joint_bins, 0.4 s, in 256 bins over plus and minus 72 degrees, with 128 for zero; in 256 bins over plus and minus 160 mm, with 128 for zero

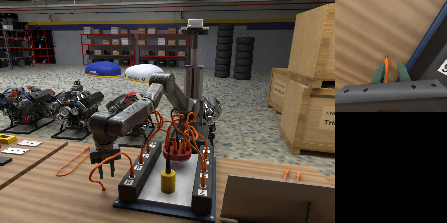R joints 13 67 32 -3 84 -46, 741 -235 76, -6 -4 -100, -55 84 0, 31. Torso joints 408. Base. Camera 1448 170 577, -93 -21 -29, -22 98 1

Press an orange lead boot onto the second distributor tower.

128 138 118 127 128 129 72 128 128 128 128
